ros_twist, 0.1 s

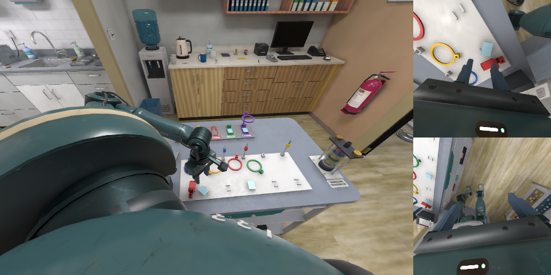R 351 -224 409, 0 0 -100, 0 -100 0, 110. L 271 282 97, -1 -1 -100, -100 -3 1, 40. Base. Head 46 44. Camera 86 59 595, 50 52 -69, 72 -69 0

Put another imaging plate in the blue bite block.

right_twist: {linear: {x: 0.000, y: 0.000, z: 0.000}, angular: {x: 0.00, y: 0.00, z: 0.00}}
right_gripper: {position: 0.110}
left_twist: {linear: {x: -0.019, y: -0.035, z: -0.121}, angular: {x: -0.05, y: 0.04, z: 0.14}}
left_gripper: {position: 0.040}
cmd_vel: {linear: {x: 0.000, y: 0.000}, angular: {z: 0.00}}
head: {pan: 0.00, tilt: 0.00}
